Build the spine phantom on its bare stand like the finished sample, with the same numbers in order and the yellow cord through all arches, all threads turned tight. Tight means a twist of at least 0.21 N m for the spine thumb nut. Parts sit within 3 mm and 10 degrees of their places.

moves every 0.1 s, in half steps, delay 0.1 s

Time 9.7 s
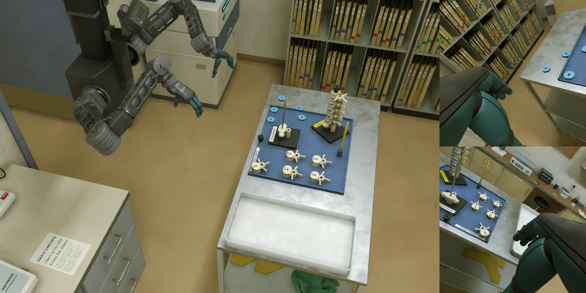C546 R455812602503600502592497460096t515488623i521606624m504606625r487607622e381791539 L491838701504600495422500438096t515512623i521394624m504394625r487393622e440783774

hold
B500501496
B500505485
B500510470
B500516456
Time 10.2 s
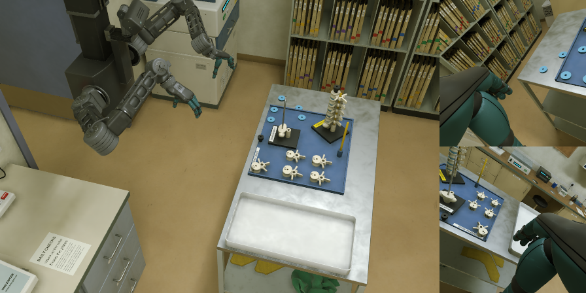C546 R453811600503600501591497458096t515488623i521606624m504606625r487607622e379791539 L492838698504600495420500440096t515512623i521394624m504394625r487393622e442783773

B499520444
B498523434
B497525428
B496526425
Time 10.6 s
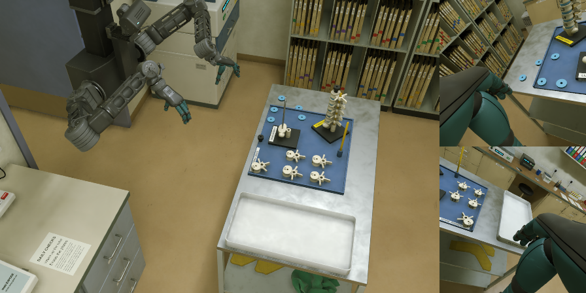C546 R442812593504600501582497443096t515488623i521606624m504606625r487607622e361791544 L497838683503600495411500454096t515512623i521394624m504394625r487393622e458783766

B495525426
B494523430
B493520437
B493516447
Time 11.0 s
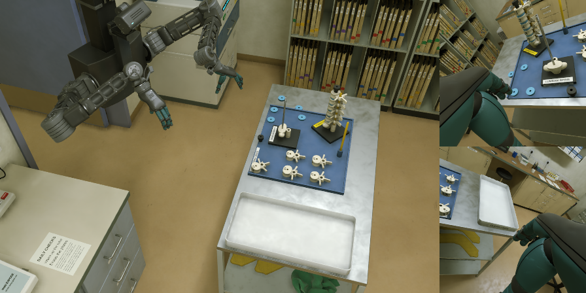C546 R425812587504600500568497427096t515488623i521606624m504606625r487607622e335791557 L498838663502600494403500474096t515512623i521394624m504394625r487393622e478783752

B494512460
B496508475
B498503489
hold
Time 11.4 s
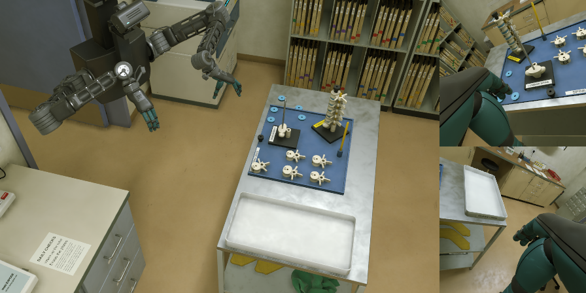C546 R415812585504600500560497420096t515488623i521606624m504606625r487607622e319791567 L496838654501600494401500484096t515512623i521394624m504394625r487393622e487783742

hold
hold
hold
hold
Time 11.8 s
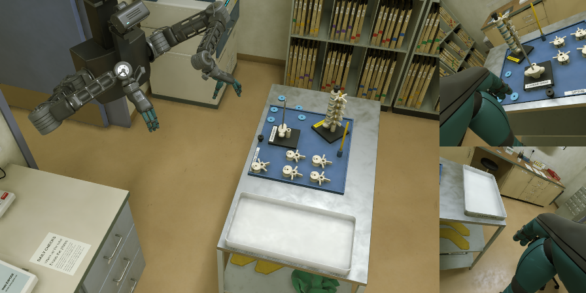C546 R415811585504600500560497420096t515488623i521606624m504606625r487607622e320791567 L496838654501600494401500484096t515512623i521394624m504394625r487393622e487783742

hold
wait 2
Li499500500m500507500r500502500
Li497500500m500533494r500520501
Li495500500m501555473r501552487
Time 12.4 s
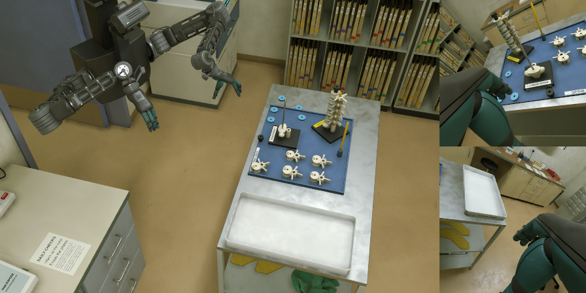C546 R415812585504600500560497420096t515488623i521606624m504606625r487607622e320791567 L495838654501600494401500484096t515512623i521394624m504399625r487395622e487783742

Li495500500m502550457r502562457
Lm502527461r502541447
hold
Lm500502493r501502487
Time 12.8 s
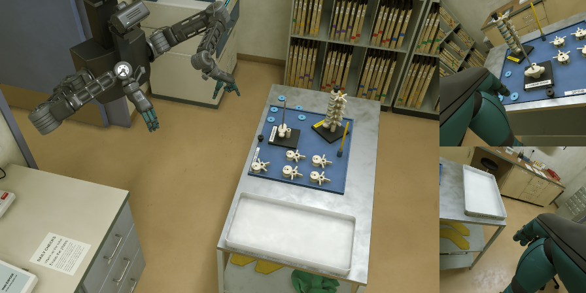C546 R415812585504600500560497420096t515488623i521606624m504606625r487607622e320791567 L495838654501600494401500484072t515512623i515395624m506455582r489460575e487783742

Lm500501494r501500495
Lr500500497
Lm500500497
L500498497500502500500
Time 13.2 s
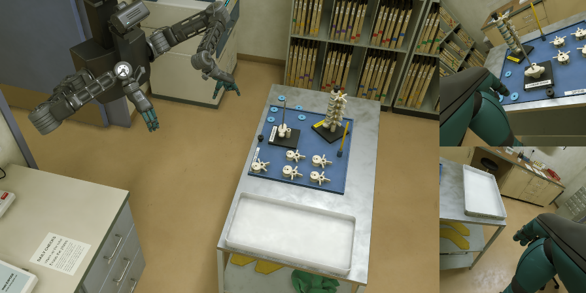C546 R415812585504600500560497420096t515488623i521606624m504606625r487607622e320791567 L495838654501600494401500484072t515512623i515395624m506456574r490460567e487783742

L503492490500504500500
L504488482497506500500e505510494
L508482477496510501500e507516493
L510478473496512501500e509518491
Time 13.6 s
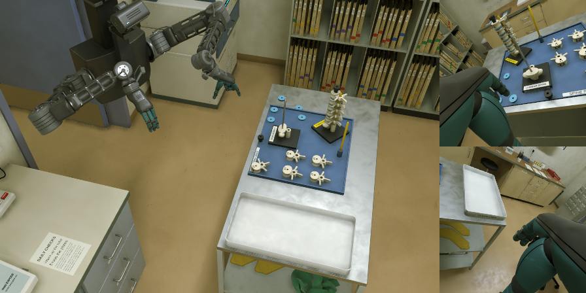C546 R415812585504600500560497420096t515488623i521606624m504606625r487607622e320791567 L496836651501600493401500488072t515512623i515395624m506456574r490460566e487785741

L512472469497514500500e509518489
L517470466496516501500e511524487
L522466465494518499500e511528487
L527462466493518500500e512532489
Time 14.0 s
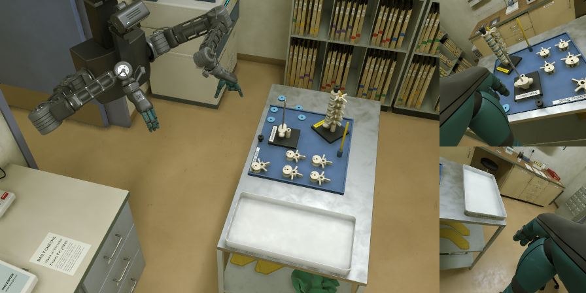C546 R415812585504600500560497420096t515488623i521606624m504606625r487607622e320791567 L499831645500600491400499497072t515512623i515395624m506456574r490460566e489788739

L531458468493518500500e511532487
L539456472492518499500e512538489
L545458477492518499500e511538487
R498500501 L554460486493516500500e510542490
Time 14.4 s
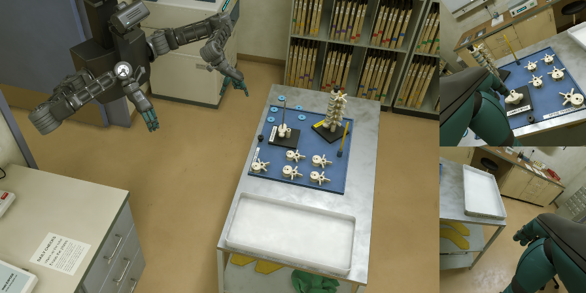C546 R415811585504600500560497420096t515488623i521606624m504606625r487607622e320791567 L506821637498599485401500512072t515512623i515395624m506456574r490460566e492797736

L563464495494516499500e510548493
L572470505494514499500e508546494
L579476515493510500500e507546495
L586484527494508502500e506552501
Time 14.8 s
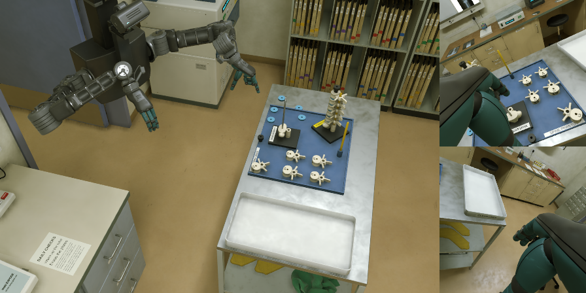C546 R415812585504600500560497420096t515488623i521606624m504606625r487607622e319791567 L520814637496598481403500523072t515512623i515395624m506456574r490460566e493807734

L591496538496508501500e504556502
L595508550498506501500e503550505
Re500504500 L596520562500504503500e500552507
L596528572500502503500e498548511
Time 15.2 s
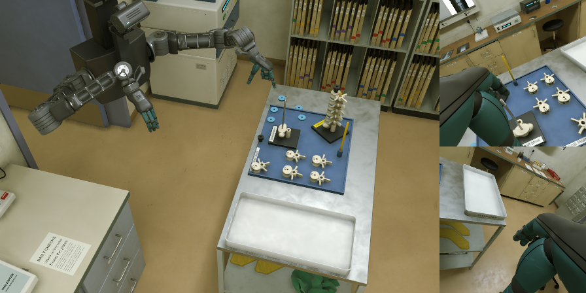C546 R415812585504600500560498420096t515488623i521606624m504606625r487607622e319792567 L537814644494598479404500528072t515512623i515395624m506456574r490460566e494815735

L591542580502500503500e497550510
L585550584503500505500e493548515
L577558587505500507500e493542515
L570564590505500507500e492542516
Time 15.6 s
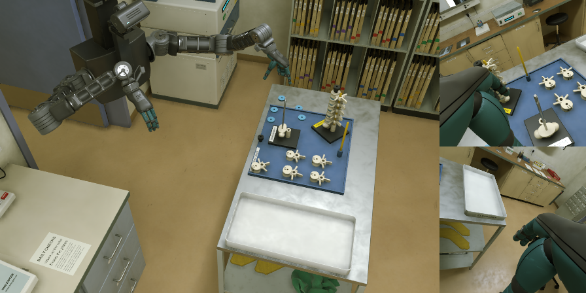C546 R415811585504600500560497420096t515488623i521606624m504606625r487607622e319791567 L558823662489597480404495529072t515512623i515395624m506456574r490460566e493827738

L560566590505498507500e492540516
L550568587505498507500e492536516
L542564583505500507500e492530516
L535560576505500507500e492524516
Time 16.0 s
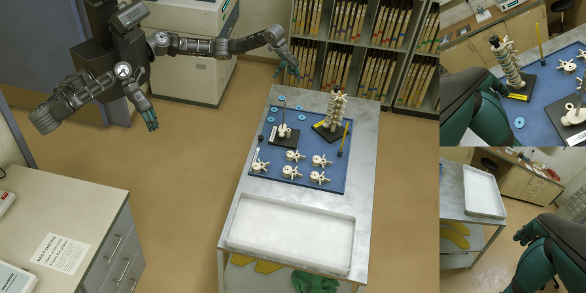C546 R415812585504600500560497420096t515488623i521606624m504606625r487607622e319791567 L569835679485597483404490528072t515512623i515395624m506456574r490460566e492834740

L526554567506500505500e491524511
L519548558505498504500e493522510
L513538545502498503500e494518509
L509528533502500503500
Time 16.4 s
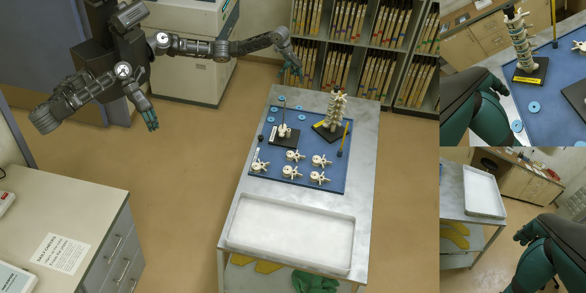C546 R415812585504600500560497420096t515488623i521606624m504606625r487607622e319791567 L575847694481597486405485527072t515512623i515395624m506456574r490460566e490839743

L505518521
L503508510
hold
hold
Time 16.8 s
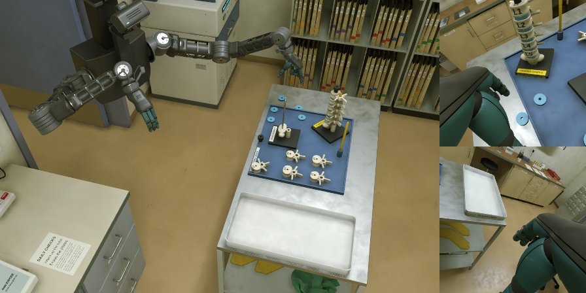C546 R415811585504600500560497420096t515488623i521606624m504606625r487607622e319791567 L576851699479597487405483527072t515512623i515395624m506456574r490460566e489840745

hold
hold
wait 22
L508518501497500500500t500496501i500508501
L518538504493498500500t500488501i500517498
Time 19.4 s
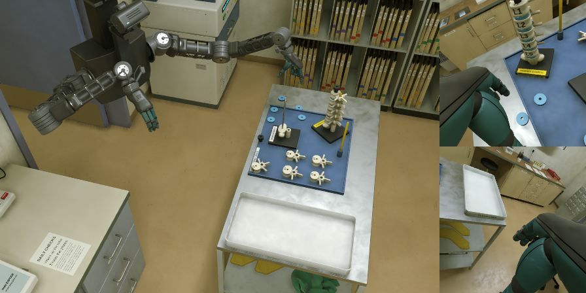C546 R415811585504600500560497420096t515488623i521606624m504606625r487607622e319791567 L576851699479597487405484527072t515512623i515395624m506456574r490460566e489840745

L527562507486498498500t500488501i500516496
L536580509479498495500t500488499i500515487
L541596513473498493500t500490493i501511485
L544602513470496492500t500488486i500504492
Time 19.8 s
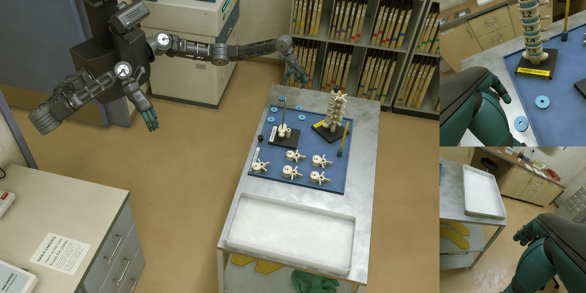C546 R415811585504600500560497420096t515488623i521606624m504606625r487607622e319791567 L584868701482594472405490528042t515495623i515420612m506456574r490460566e487846745

L543596511473496493500t500489484i500502495
L539586509477498495500t501492495i501504498r500500499
L529564506484498494500t500491503i502512495m500500497r500500497
L521544505492498496500t500500498i500500499m501500500r501500500
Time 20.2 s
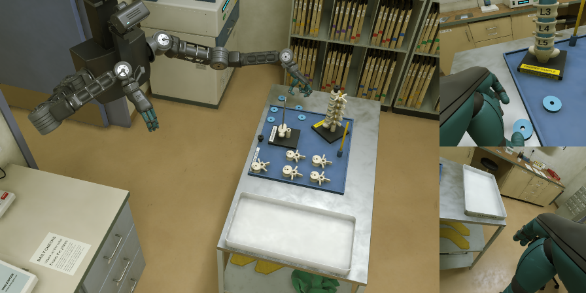C546 R415811585504600500560497420096t515488623i521606624m504606625r487607622e319791567 L591884702485589457404498528029t516484611i516424608m506456574r490460566e487848742

L511522502t500501495m500500501r500500501
hold
L500498500500500500500
hold
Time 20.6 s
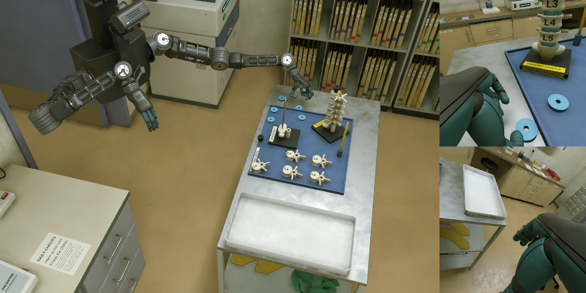C546 R415811585504600500560497420096t515488623i521606624m504606625r487607622e319791567 L593888702487588455404499527029t516484607i516422607m506456574r490460566e488847740

L500502500
L497514492
L494528485
L491542477
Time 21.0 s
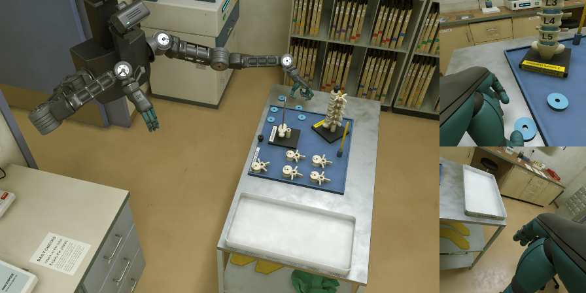C546 R415812585504600500560497420096t515488623i521606624m504606625r487607622e319791567 L593891701487588455404499527029t516484607i516422607m506456574r490460566e487848739

L490548475
L492542481
L496530491
L499516496
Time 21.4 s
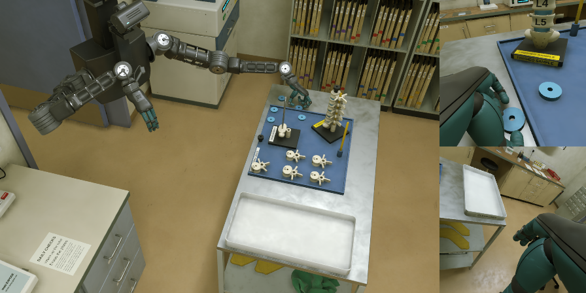C546 R415811585504600500560497420096t515488623i521606624m504606625r487607622e319791567 L591899697487588455404499527029t516484607i516422607m506456574r490460566e486851737

hold
L500500500
hold
Lt500494499i500505500
L500502500
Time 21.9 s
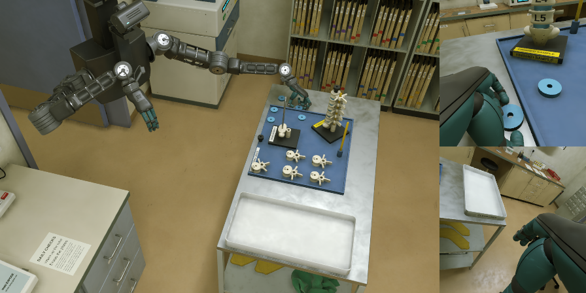C546 R415812585504600500560497420096t515488623i521606624m504606625r487607622e319791567 L591900697487588455404499527028t516483607i516423607m506456574r490460566e486851737

hold
L500502500i501504501
Li500504501
Lt500503500i500501500
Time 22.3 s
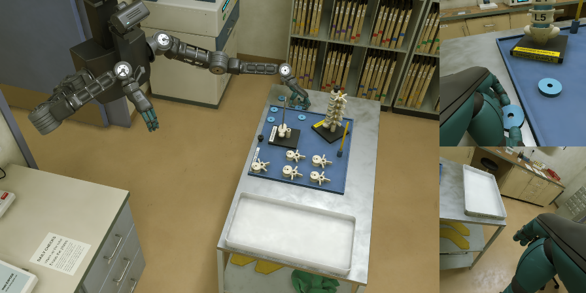C546 R415812585504600500560497420096t515488623i521606624m504606625r487607622e319791567 L591900697487588455404499527021t516478607i517429608m506456574r490460566e486851737

Lt500499499i500502498m500500499r500500499
Lt501495499i501504498m500500497r500500497
Lt501493499i501506498
Lt500495499m500500497r500500497
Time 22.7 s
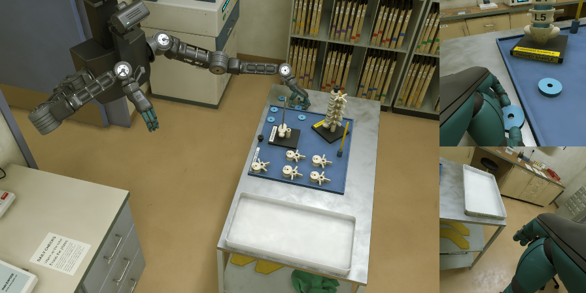C546 R415812585504600500560497420096t515488623i521606624m504606625r487607622e319791567 L591900697487588455404499527020t517478606i517430607m506456572r490460564e486851737

Lt500492498i501508498m500500497r500500497
Lm500500497
Lm500500497r500500497
Lm500500497r500499497
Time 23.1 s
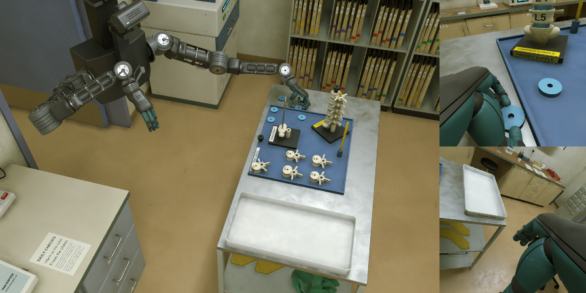C546 R415812585504600500560497420096t515488623i521606624m504606625r487607622e319791567 L591900697487588455404499527020t517478607i517430607m506456568r490460560e486851737

hold
L500498500m500500497r500499497
L500484500
L500464497m501500497r500499498
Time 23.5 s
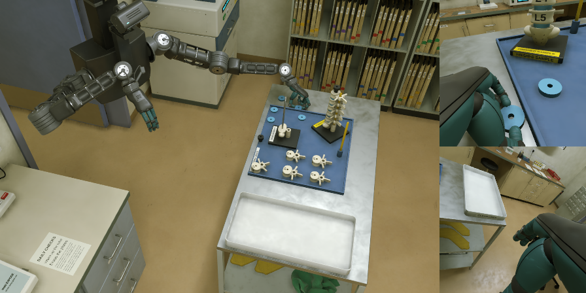C546 R415812585504600500560497420096t515488623i521606624m504606625r487607622e319791567 L591900697487588455404499527020t516478607i517430607m506456565r490459557e486851737

L495442489
L488424479500498500500m500499498r500499499
L478410469
L473404463500496500500
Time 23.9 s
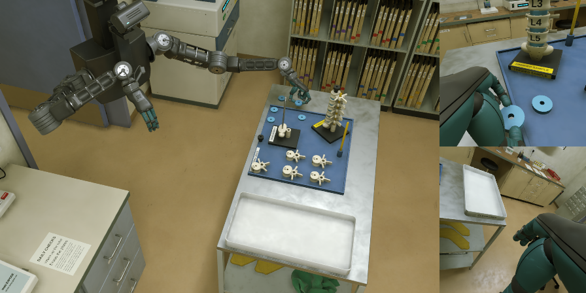C546 R415812585504600500560497420096t515488623i521606624m504606625r487607622e319791567 L589884693488588455403500526020t516478607i517430607m506455563r490457556e484853740

L473400458
L473400455498498501500
L472400454498498501500
L472400454500496500500
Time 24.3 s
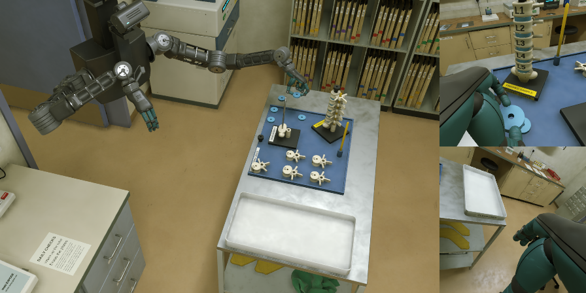C546 R415812585504600500560497420096t515488623i521606624m504606625r487607622e319791567 L583863684489588454403500523020t516478607i517430607m506455562r490457555e485852740

L470402455500496500500
L470402455
L472400454498498501500
L472402454500496500500
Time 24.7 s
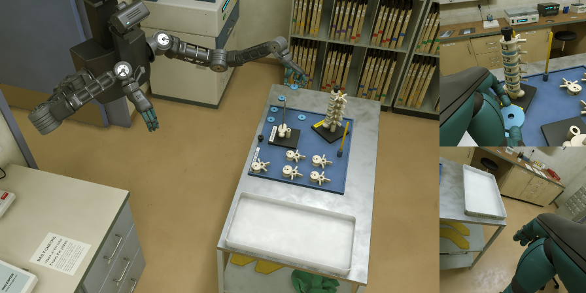C546 R415812585504600500560497420096t515488623i521606624m504606625r487607622e320791567 L577842674490588454402500521020t516478607i517430607m506455562r490457555e488847736

L473410458
L476420466500498500500
L481438474
L489458481
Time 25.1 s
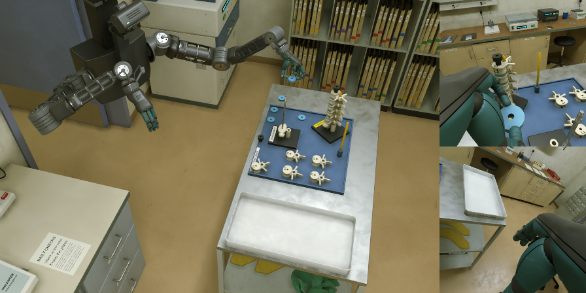C546 R415812585504600500560497420096t515488623i521606624m504606625r487607622e319791567 L572827667491588454402500519020t516478607i517430607m506455562r490457555e490841731

L494480492
L498494497
L500500500
hold
hold
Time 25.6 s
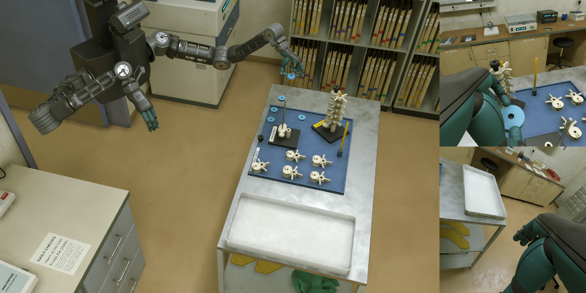C546 R415811585504600500560497420096t515488623i521606624m504606625r487607622e319791567 L571823665491588454402500519020t516478607i517430607m506455562r490457555e491838728

hold
L499504488
L497508472
L495512455
L495514445501500502500
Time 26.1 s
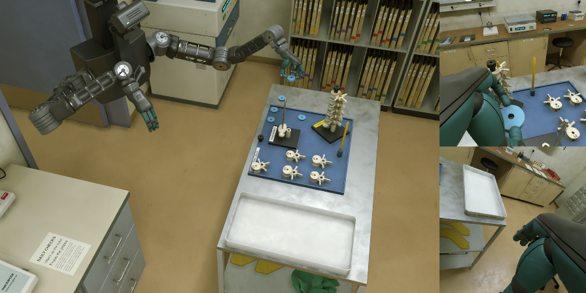C546 R415812585504600500560497420096t515488623i521606624m504606625r487607622e319791567 L570824660491588454402500519020t516478607i517430607m506455562r490457555e491838726

L495514442
L495514445
L496512456
L496508471
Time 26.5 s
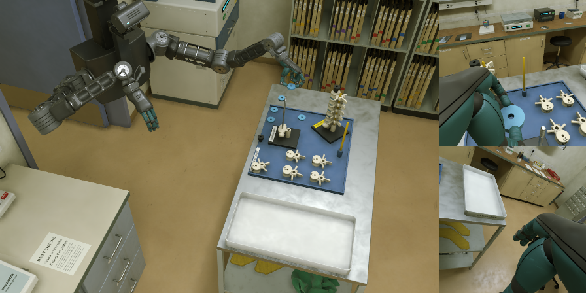C546 R415811585504600500560497420096t515488623i521606624m504606625r487607622e319791567 L569827650490588455402499519020t516478607i517430607m506455562r490457555e490838720

L500502486
hold
L500500500
hold
L497500500
L493502493498500501500
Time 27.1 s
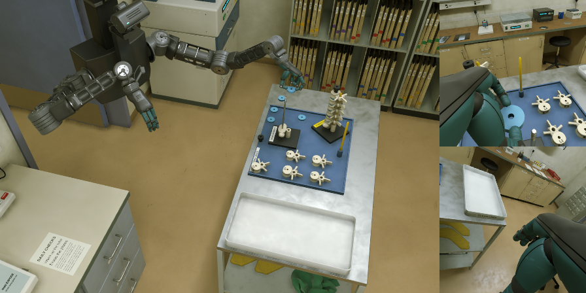C546 R415812585504600500560497420096t515488623i521606624m504606625r487607622e319791567 L569828647490588454402499519020t516478607i517430607m506455562r490457555e490838718

L484504484
L477506477
L473506475
L478508479
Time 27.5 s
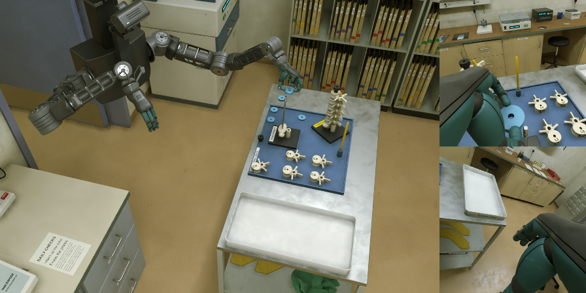C546 R415812585504600500560497420096t515488623i521606624m504606625r487607622e319791567 L566828644490588454402499519020t516478607i517430607m506455562r490457555e489839717

L486508488
L494508495
L499508498
L500508500
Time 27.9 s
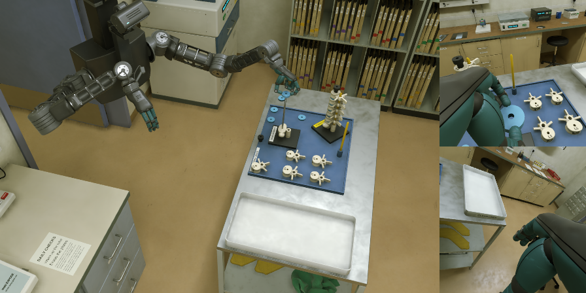C546 R415812585504600500560497420096t515488623i521606624m504606625r487607622e319791567 L563830641490588454402499519020t516478607i517430607m506455562r490457555e488842717

L500508500
L500508500
L500508500
hold
